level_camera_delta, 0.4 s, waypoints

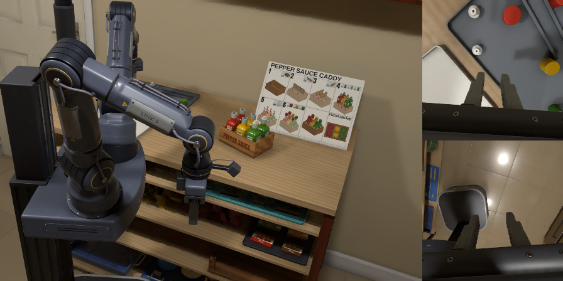R 9 720 873, 0 100 0, -1 0 -100, 40. L -312 856 1928, -1 100 3, 91 0 42, 24. Base. Camera 962, 4 50 86, 100 -7 0

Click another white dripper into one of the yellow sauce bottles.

R499500501 L452535520497484499500 B500500500
